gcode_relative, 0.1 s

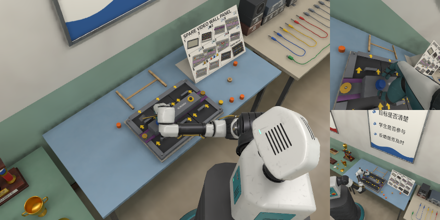R 352 -467 105, 0 0 -100, 27 -96 0, 40, tips 15 19 124, 24 74 125, 7 74 125, -10 40 60, -22 40 55. Base. Camera 258 340 1367, 5 -57 -82, -100 -7 -1

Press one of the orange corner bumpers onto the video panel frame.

G91 G1 X0.0 Y0.0 Z0.0 A0.0 B0.0 C0.0 S41.1
M100 (little) 0.1 -0.5 1.8
